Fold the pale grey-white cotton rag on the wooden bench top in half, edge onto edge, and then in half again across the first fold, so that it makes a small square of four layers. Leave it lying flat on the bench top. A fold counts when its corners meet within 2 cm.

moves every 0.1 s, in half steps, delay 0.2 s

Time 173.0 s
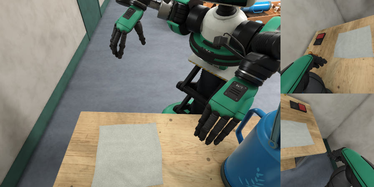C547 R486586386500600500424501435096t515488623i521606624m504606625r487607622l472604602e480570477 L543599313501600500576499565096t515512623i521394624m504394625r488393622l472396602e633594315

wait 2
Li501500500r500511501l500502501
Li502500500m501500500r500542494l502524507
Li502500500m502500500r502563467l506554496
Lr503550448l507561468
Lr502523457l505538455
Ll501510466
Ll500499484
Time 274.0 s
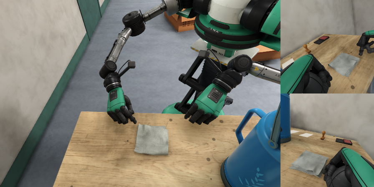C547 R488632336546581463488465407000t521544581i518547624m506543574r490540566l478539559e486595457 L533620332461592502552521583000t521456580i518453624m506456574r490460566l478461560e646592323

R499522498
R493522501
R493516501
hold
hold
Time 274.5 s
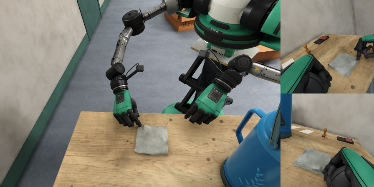C547 R489636335543583464488466407000t521544581i518548624m506543574r490540566l478539559e487596456 L533620331461592502552521583000t521456580i518453624m506456574r490460566l478461560e646592323

Ri499501500
hold
hold
R497492502i499502501 L486506496501498504500
R498478504 L473514491505496509500
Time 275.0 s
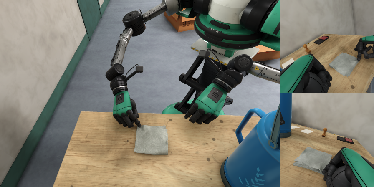C547 R489637335543583464488465407000t521544581i517547624m506543574r490540566l478539559e487596456 L533620332461592502552521583000t521456580i518453624m506456574r490460566l478461560e646592323

R509470505 L459526487506494513500
R528472506501500502500 L454534488508494517500
R551480506i500499500 L458544490508492519500
R567488503 L465548492508492519500
R574500500 L473544496505494516500
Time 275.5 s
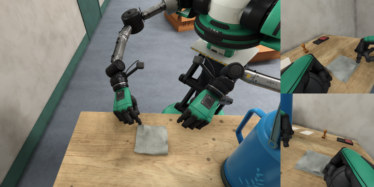C547 R492632336542583464488466407000t521544581i517549625m506543574r490540566l478539559e485592459 L524625329452588504547521586000t521456580i518453624m506456574r490460566l478461560e641598324

R572508497e495476494 L482534497504496512500
R557514495 L492520499502496506500
R541516493
R522510495
L500498500
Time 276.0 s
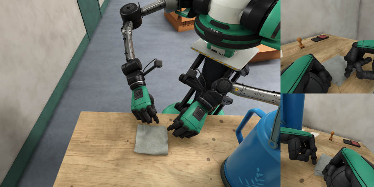C547 R508633336542583464488466407000t521544581i517547624m506543574r490540566l478539559e484588458 L519634328443582505540522589000t521456580i518453624m506456574r490460566l478461560e640604326

hold
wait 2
R500502500
R502510499499500498500
R503518498
R503520498
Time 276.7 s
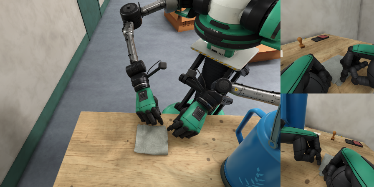C547 R510634335542583464488466407000t521544581i517547624m506543574r490540566l478539559e484588457 L519633328443582505540522589000t521456580i518453624m506456574r490460566l478461560e640604326

R502516499
hold
R501506502
Ri500502501
hold
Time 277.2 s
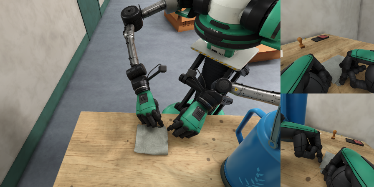C547 R511637335543583464488465407000t521544581i517547624m506543574r490540566l478539559e485591457 L519633328443582505540522589000t521456580i518453624m506456574r490460566l478461560e640604326

hold
L498506501
L494514502
Ri499502501 L492522503501500502500
L496520501
L500516500
R500504500
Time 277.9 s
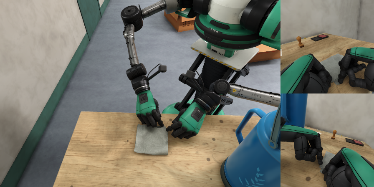C547 R511637335543583464488465407000t521544581i517548624m506543574r490540566l478539559e485591457 L518636329442582506540522589000t521456580i518453624m506456574r490460566l478461560e639606327

Li499499500
hold
hold
L501504502i499498501
L499502506
L499504508
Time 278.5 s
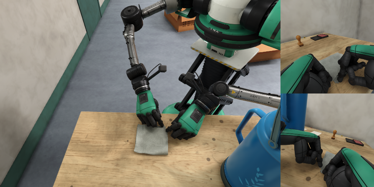C547 R511637335543583464488465407000t521544581i517547624m506543574r490540566l478539559e485591457 L518637329442581505540523589000t521456580i517453624m506456574r490460566l478461560e639606327

L499504508
L499502508
Ri499503501 L499502508
R502506499
hold
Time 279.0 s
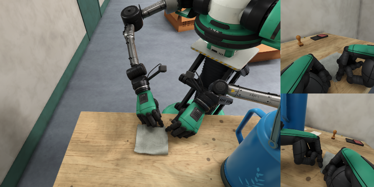C547 R511637335543583464488465407000t521544581i517548624m506543574r490540566l478539559e485591457 L518637331442581505540523589000t521456580i517450625m506456574r490460566l478461560e639607327

R500504500
hold
Li500502499
Li500503499
hold
R501496502i500501500 L500494500i500504499
R500486503 L500484500
R491466502501500502500 L503472500498502497500
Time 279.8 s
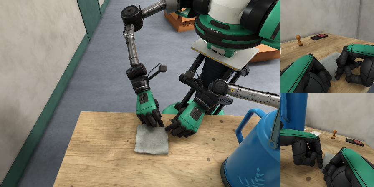C547 R511637335543583464488465407000t521544581i517549625m506543574r490540566l478539559e485590457 L518637331442581505540523589000t521456580i517451625m506456574r490460566l478461560e639607327

R480448501502500503500i500498500 L508466501497504492500i500499500
R460436501505500503500i500497499 L517460502496504488500
R440432505507500505500 L525454503494506487500
R422438508506500508500i500499500e495474507 L531452503493506485500
R412450511506498508500e497478502 L535456505493506485500i500498501
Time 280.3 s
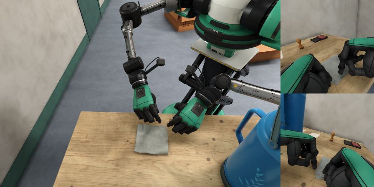C547 R505626336541584466488468406000t521544581i517547624m506543574r490540566l478539559e483585458 L520629331447585505543522587000t521456580i518454624m506456574r490460566l478461560e639602325

R405462512505500506500i500501500 L540462509493506485500
R406470511507500505500 L542464508494506487500
R422478508505500506500 L536470507496506488500
R444484506504500505500i500502501 L527480504497504490500
R470494504i500502501 L515492503
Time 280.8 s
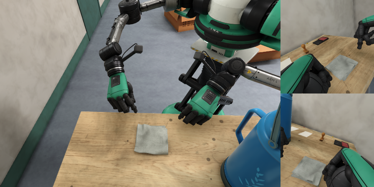C547 R483616338537588471491472404000t521544581i518546624m506543574r490540566l478539559e483581457 L530619332458591502550522584000t521456580i518452624m506456574r490460566l478461560e644594324

hold
R498500501
hold
hold
hold
Li499499500
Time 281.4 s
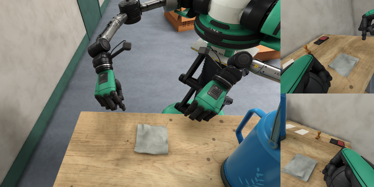C547 R477615339535589471491473404000t521544581i518547624m506543574r490540566l478539559e483581456 L533618333461592502552520583000t521456580i518453624m506456574r490460566l478461560e645593323

Lt499500507i499491502m500500504r500500501
Lt498508528i498472504m499496521r500502513l500502505
Lt495531543i499455503m498474543r499490539l500499526
Lt495553533i502452498m498448544r498454553l497475546
Lt496547515i504467496m499449527r498436539l493440537
Lt499525501i502484496r499447515l493441516
Lt500509499i503491498m500484500r500478500l498461496
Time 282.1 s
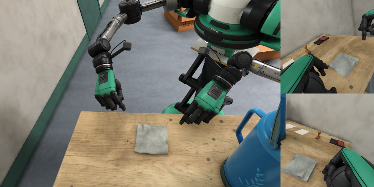C547 R477615339535589471491473404000t521544581i518547624m506543574r490540566l478539559e483581456 L533618333461592502552520583088t515506624i519401626m504406626r488410623l473422609e645593323

Lt500504499m500490500r500490498l500485494
hold
Rt500501504i499505502m500500502 Ll500497498
Rt498496522i499518504m500502516r500499507l500499502
Rt496476540i500538504m498520539r499502528l501496518 Ll500499500
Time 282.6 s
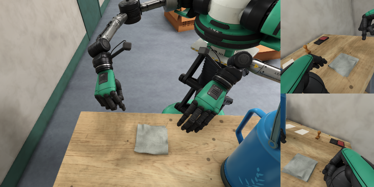C547 R477615339535589471491473404000t521544581i518548625m506543575r490540566l478539559e483581456 L533618333461592502552520583096t515512623i521395624m504394626r488394621l472396602e645593323

Rt495452537i502548500m498543546r498531551l498516542
Rt496450520i504535498m499552532r498558546l493550544
Rt498469504m500538512r499557524l492564523
Rt499487498i502511497m500518501r499537504l497546502
Rt500495498m500512499r500516498l501519495
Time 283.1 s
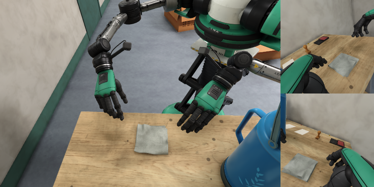C547 R477615339535589471491473404089t515493625i520599626m504594626r488590623l472581609e483581456 L533618333461592502552520583096t515512623i521394624m504393626r488393621l472396602e645593323

Rr500508499l502506497
Rl500505497
Rt500499500
Rl499502499
hold
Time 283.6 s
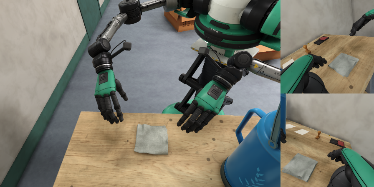C547 R477615339535589471491473404096t515488623i521606624m504606625r488607622l472604602e483581456 L533618333461592502552520583096t515512623i521394624m504393626r488393621l472396602e645593323

hold
hold
Rl500501500
hold
hold
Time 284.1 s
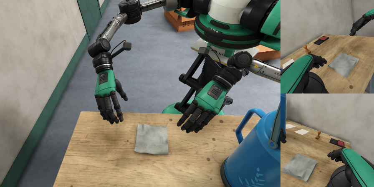C547 R477615339535589471491473404096t515488623i521606624m504606625r488607622l472604602e483581456 L533618333461592502552520583096t515512623i521394624m504393626r488393621l472396602e645593323

hold
hold
hold
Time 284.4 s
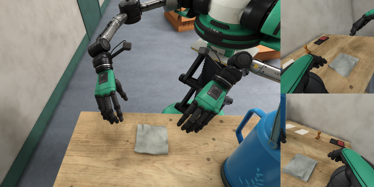C547 R477615339535589471491473404096t515488623i521606624m504606625r488607622l472603603e483581456 L533618333461592502552520583096t515512623i521394624m504393626r488393621l472396602e645593323

hold
hold
hold
hold
hold
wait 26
done
